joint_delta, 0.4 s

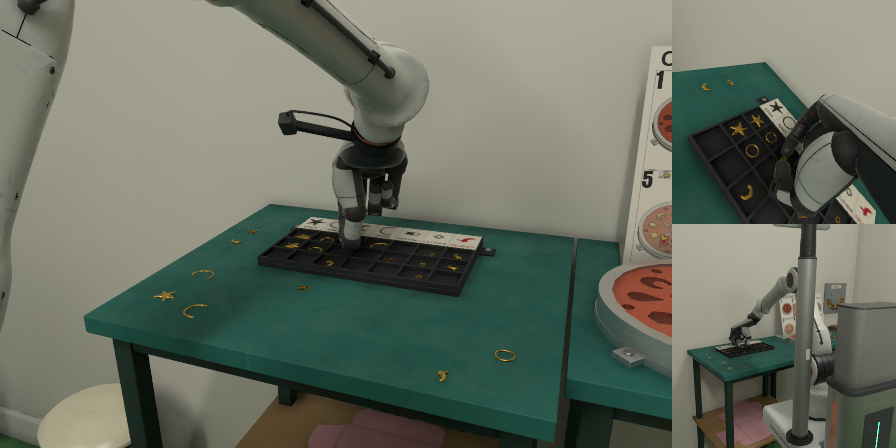R joints 1 23 94 28 47 -73, 706 106 869, -3 7 -100, 81 58 2, 1, tips 25 50 154, 26 82 156, 9 63 91, -15 60 82, -31 58 74. Torso joints 374. Base. Camera 16 -345 1198, 78 53 -34, 56 -83 -2

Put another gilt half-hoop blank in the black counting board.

R486449575492425597499t500502499i500497499m500500500r501500500l501500500 B500500500
